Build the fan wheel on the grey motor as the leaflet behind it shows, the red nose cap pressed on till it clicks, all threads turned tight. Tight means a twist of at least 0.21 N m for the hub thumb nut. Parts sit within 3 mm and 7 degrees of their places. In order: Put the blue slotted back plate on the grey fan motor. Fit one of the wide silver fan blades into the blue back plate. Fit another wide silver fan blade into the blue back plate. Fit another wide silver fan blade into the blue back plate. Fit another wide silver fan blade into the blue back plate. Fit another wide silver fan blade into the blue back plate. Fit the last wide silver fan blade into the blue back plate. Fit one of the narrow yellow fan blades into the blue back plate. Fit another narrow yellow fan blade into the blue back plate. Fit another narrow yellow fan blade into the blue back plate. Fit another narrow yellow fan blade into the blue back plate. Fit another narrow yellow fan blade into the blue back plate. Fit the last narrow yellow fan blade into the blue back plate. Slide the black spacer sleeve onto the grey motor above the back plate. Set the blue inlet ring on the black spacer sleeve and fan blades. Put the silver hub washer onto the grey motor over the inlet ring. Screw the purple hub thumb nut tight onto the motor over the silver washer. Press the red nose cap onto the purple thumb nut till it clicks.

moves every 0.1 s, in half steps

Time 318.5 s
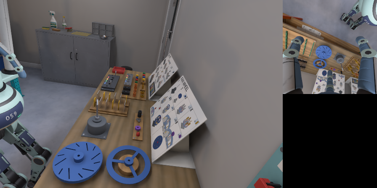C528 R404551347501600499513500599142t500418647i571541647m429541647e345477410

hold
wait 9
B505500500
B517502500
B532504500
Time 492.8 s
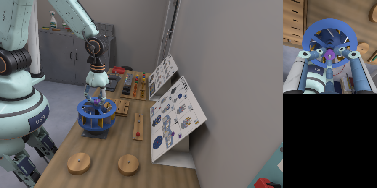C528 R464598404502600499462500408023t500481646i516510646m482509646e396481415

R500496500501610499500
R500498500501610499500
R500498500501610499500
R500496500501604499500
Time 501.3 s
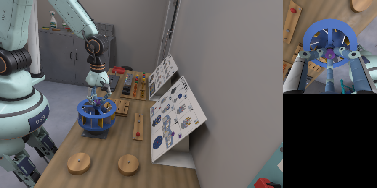C528 R464598404502600499400502494023t500481646i517510646m483510646e396481415

R500496500500488500500t500499500i499500500m501500500
R500496500500450500500t500498500i502501500m498501500
R499496501499410501500t500496500i504502500m497502500
R499498501499394501500t500496500i504502500m497502500
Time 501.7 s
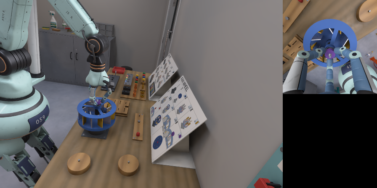C528 R464597404502600499409501459028t500479646i519511646m480511647e396481415

R500500500499390501500m498502500
R500502500499390501500t500498500i502501500
R500502500500390500500t500498500m499501499
R500500500500390500500i501500500
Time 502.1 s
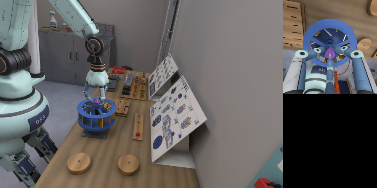C528 R464597404502600499469500405034t500475646i522513646m478513647e396481415

R500500500499390501500
R500500500499390501500m499500500
R500500500499390501500
R500500500499392501500
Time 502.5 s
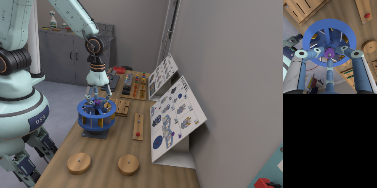C528 R464597404502600499550498414036t500474646i522513646m477513646e396481415

R500500500500392500500i501501500
R500500500500390500500
R500500500499390501500
R500500500499390501500
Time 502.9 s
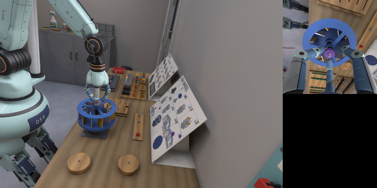C528 R464597404502600499598498479036t500474646i523513646m477513646e396481415

R500500500499390501500
R500500500497390500500
R500500500497388500500
R500500500499388501500
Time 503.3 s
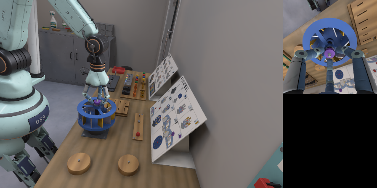C528 R464597404502600499581499558036t500474646i523513646m477513646e395480415

R500500500499390501500
R500502500499390501500
R500500500499392501500
R500500500499390501500
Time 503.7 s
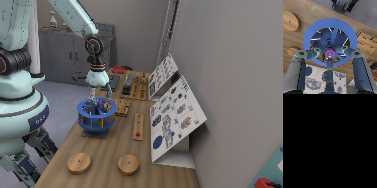C528 R464597404502600499511501599036t500474646i523513646m477513646e396481415

R500500500499390501500
R500500500499390501500
R500500500499390501500
R500500500500390500500
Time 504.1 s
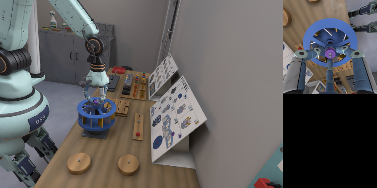C528 R464597404502600499434502575036t500474646i523513646m477513646e396481415

R500500500500396500500
R500500500499436499500
R500500500499478499500
R500500500500496500500
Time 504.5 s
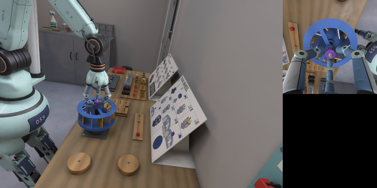C528 R464597404503600499406503535036t500474646i523513646m477513646e395480415

hold
hold
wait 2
R500502500
hold
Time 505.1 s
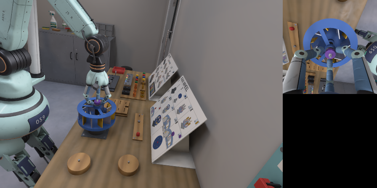C528 R464597404502600499406503535036t500474646i523513646m477513646e396481415

R500502500
hold
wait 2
R500500500500504500500t500504500i496498500m504498500
R500500500500506500500
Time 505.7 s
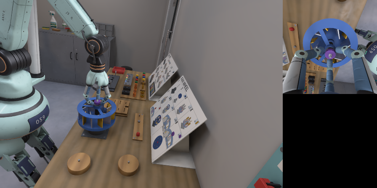C528 R464598404502600499407503537033t500476646i522513646m478512646e396481415

R500500500500506500500i496498500
R500500500500514500500t500504500i496497500m504498500
R500500500500550500500t500504500i496497500m504498500
R500500500500588500500i496497500m504498500
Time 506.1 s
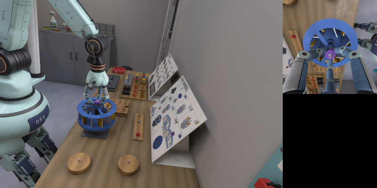C528 R464598404502600499420502560026t500480647i519510647m482511647e396481415

R500500500501606499500t500502499i496499498m503498498
R500500500501610499500t500506497i489497495m508494495
R500500500501610499500t500511495i483494491m514490492
R501500501501610499500t500512495i482493491m515490492
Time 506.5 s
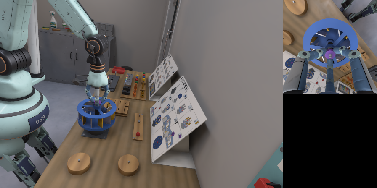C528 R464598404502600499491501600023t500481646i518508646m483510646e396481415

R501498501501610499500t500511495
R501498501503610500500i482495492
R501498501501610499500
R503498500501610499500
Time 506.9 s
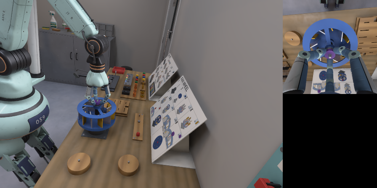C528 R463598404502600499567500574023t500481646i518508646m483510646e396481415

R503498500501610499500
R503498500501610499500
R503498500501610499500
R503498500501610499500
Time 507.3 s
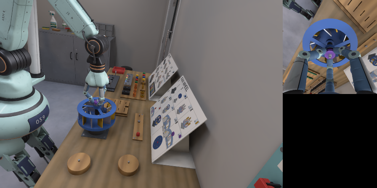C528 R463598405502600499600498501023t500481646i517508646m483510646e396481415

R503498500501610499500
R501498499501610499500
R501498499500608497500
R501498499500610497500i483496492
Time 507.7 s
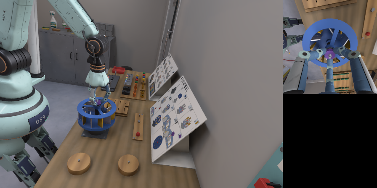C528 R464598405502600499568498427023t500481646i517509646m483510646e396481415

R501498499501610499500
R501498499501610499500
R501498499501612499500
R501498499501610499500
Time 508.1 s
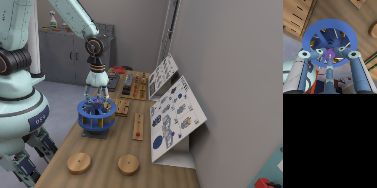C528 R464598405502600499492499400023t500481646i517509646m482509646e396481415

R500498497501610499500
R499498499500610497500
R500498500500610497500
R500498500501610499500
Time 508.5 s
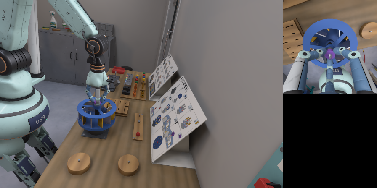C528 R464598404503600499421502439023t500481646i517509646m482510646e396481415

R500498500501610499500
R500498500500602500500
R500496500500564500500
hold
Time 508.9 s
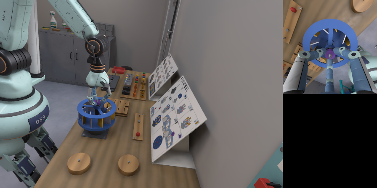C528 R464598404502600499400502494023t500481646i517510646m482510646e396481415

R500498500500504500500
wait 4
R499496501
R499494501
hold
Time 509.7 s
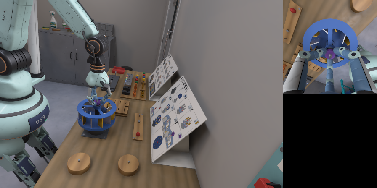C528 R464598404502600499400502494023t500481646i517510646m482510646e396481415

hold
R499500501
Ri483496492m516491491
hold
hold
R500500500
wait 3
R499496501500496500500t500507497i488497495m511494495
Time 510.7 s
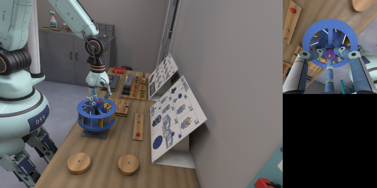C528 R464598404502600499400502494023t500481646i517510646m482510646e396481415

R499494501500486500500t500502499i496499499m503498499
R500496500500450500500t500499500i501501500m499501500
R500496500500412500500t500497500i503501500m498502500
R499496501499394501500t500496500i504502500m497503500
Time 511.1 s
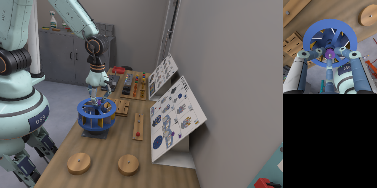C528 R464597404502600500414502449028t500479646i519511647m480511647e396481415

R499498501497390500500
R500500500497390500500i503502500
R500502500499390501500t500498500
R500502500499390501500i502501500
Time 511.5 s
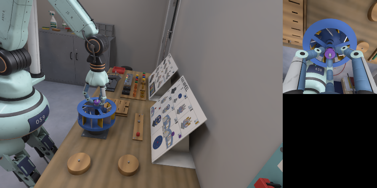C528 R464597405502600499480499402034t500476646i522513647m478513647e396481415

R501500499499390501500t500498501
R500500500499390501500
R500500500499390501500
R500500500499390501500
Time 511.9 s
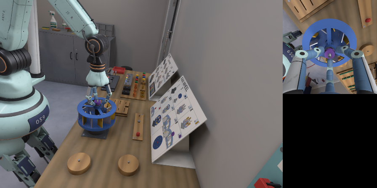C528 R464597404502600499559498419036t500474647i523513647m478513647e396481415

R500500500499390501500
R500500500499388501500
R500500500499390501500
R500500500499390501500
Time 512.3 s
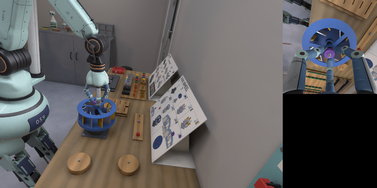C528 R464597404503600499599497489036t500474647i523513647m478513647e395481415

R500500500499390501500
R500500500499388501500
R500502500499388501500
R500502500499392501500
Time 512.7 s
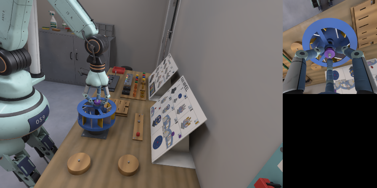C528 R464598404502600499574499567036t500474647i523513647m478513647e396481415

R500500500499390501500
R500500500499390501500
R500500500499390501500
R500500500499390501500
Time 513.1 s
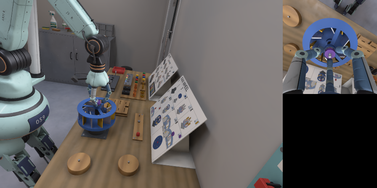C528 R464598404502600499500501600036t500474647i523513647m478513647e396481415

R500500500499390501500
R500500500497390500500
R500500500499390499500
R500500500499390501500
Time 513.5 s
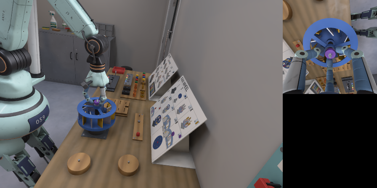C528 R464598404503600499426502568036t500474647i523513647m478513647e396481415

R500500500499398501500
R500500500500436500500
R500500500500478500500
hold
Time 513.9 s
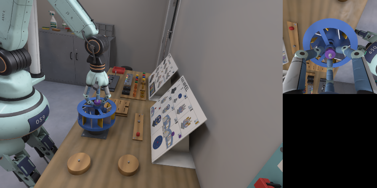C528 R464598404502600499406502534036t500474647i523513647m478513647e396481415

hold
hold
hold
R500502500
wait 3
